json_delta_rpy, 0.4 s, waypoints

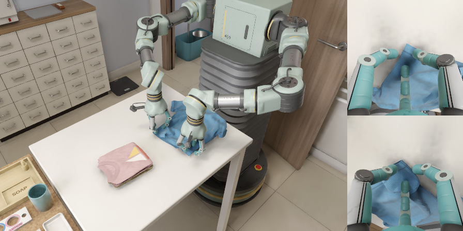R 562 -10 869, 0 5 -100, -87 -50 -2, 32, tips 0 -24 147, 21 12 146, -21 12 146. L 540 174 867, -1 -5 -100, 86 -50 2, 32, tips 0 24 147, 20 -12 147, -21 -12 147. Base. Camera 1070 662 1642, -51 -57 -65, -74 67 0

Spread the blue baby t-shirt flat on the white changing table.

{"right": {"position": {"x": -0.6, "y": 1.8, "z": -13.9}, "rotation": {"roll": 0.1, "pitch": 0.0, "yaw": 0.0}, "thumb": {"thumb_x": 0.0, "thumb_y": -0.1, "thumb_z": 0.5}, "index": {"index_x": 0.1, "index_y": 0.2, "index_z": 0.7}, "middle": {"middle_x": -0.2, "middle_y": -0.5, "middle_z": 0.7}}, "left": {"position": {"x": -0.8, "y": -1.3, "z": -12.6}, "rotation": {"roll": 0.0, "pitch": -0.1, "yaw": 0.1}, "index": {"index_x": 0.3, "index_y": -0.3, "index_z": 0.1}, "middle": {"middle_x": 0.3, "middle_y": -0.1, "middle_z": 0.5}}, "base": {"forward": 0.2, "left": 0.0, "turn_left": 0.0}}
